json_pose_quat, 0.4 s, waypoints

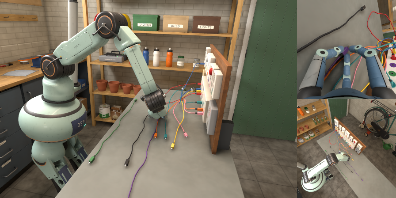R 481 95 19, -3 79 -62, 85 34 39, 16, tips 0 -16 146, 14 8 146, -13 9 147. Base. Camera 621 -855 477, -19 91 -36, 98 22 3
{"arm": {"position": [0.481, 0.095, 0.019], "rotation": [0.227, -0.435, -0.787, -0.374], "gripper": 0.016, "thumb": [0.000, -0.016, 0.146], "index": [0.014, 0.008, 0.146], "middle": [-0.013, 0.009, 0.147]}, "base": [0.000, 0.000, 0.000]}

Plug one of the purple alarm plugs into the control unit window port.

{"arm": {"position": [0.481, 0.096, 0.015], "rotation": [0.228, -0.436, -0.787, -0.373], "gripper": 0.010, "thumb": [0.000, -0.016, 0.147], "index": [0.008, 0.004, 0.147], "middle": [-0.012, 0.007, 0.147]}}
